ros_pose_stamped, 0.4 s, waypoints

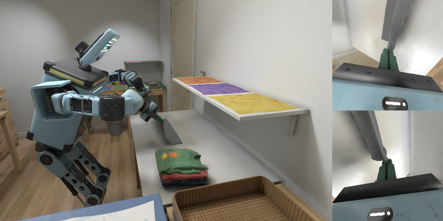R 543 -85 170, 71 14 -69, 68 14 72, 3. L 455 320 171, 49 10 -86, -84 -18 -51, 3. Base. Camera 544 -1133 598, 2 95 -33, 100 -3 -1
right_pose: {position: {x: 0.5425, y: -0.0846, z: 0.1697}, orientation: {x: 0.581, y: 0.713, z: 0.304, w: 0.249}}
right_gripper: {position: 0.0027}
left_pose: {position: {x: 0.4552, y: 0.3204, z: 0.1712}, orientation: {x: -0.749, y: 0.609, z: -0.166, w: 0.202}}
left_gripper: {position: 0.0034}
base: {forward: 0.0000, left: 0.0000, turn_left: 0.000}

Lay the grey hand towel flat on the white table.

right_pose: {position: {x: 0.4619, y: -0.1014, z: 0.0696}, orientation: {x: 0.588, y: 0.724, z: 0.278, w: 0.231}}
right_gripper: {position: 0.0000}
left_pose: {position: {x: 0.3768, y: 0.3032, z: 0.0741}, orientation: {x: -0.772, y: 0.628, z: -0.062, w: 0.076}}
left_gripper: {position: 0.0037}
base: {forward: -0.0001, left: -0.0002, turn_left: 0.000}
